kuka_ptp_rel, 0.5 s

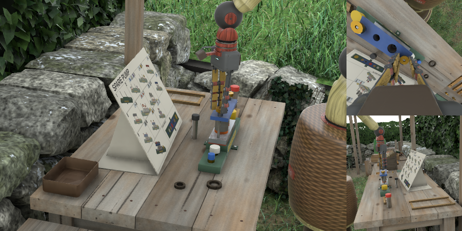R joints 0 -7 31 113 0 42 159, 450 0 173, 0 0 -100, -35 94 0, 28. Torso joints 229. Base. Camera 751 1636 804, -9 -92 -38, -100 8 5

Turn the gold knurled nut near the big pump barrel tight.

PTP_REL {A1 0.04, A2 -0.01, A3 -0.04, A4 0.01, A5 0.10, A6 0.13, A7 0.03}
GRIP(39.1)
